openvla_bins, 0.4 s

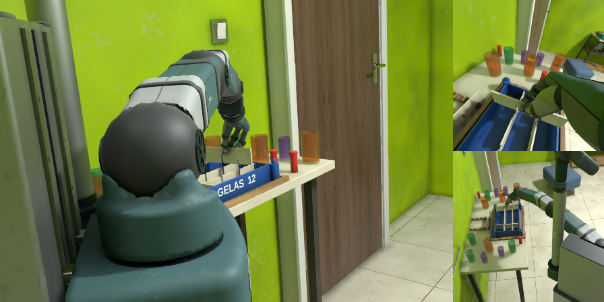R 2 -5 1397, -34 82 45, 69 -10 71, 0, tips 15 40 125, 21 54 125, 4 55 125. Base. Camera 411, -8 -97 -22

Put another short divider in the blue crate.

127 135 130 128 128 128 0 128 128 128 128 128 128 128 128 128 128 128 128
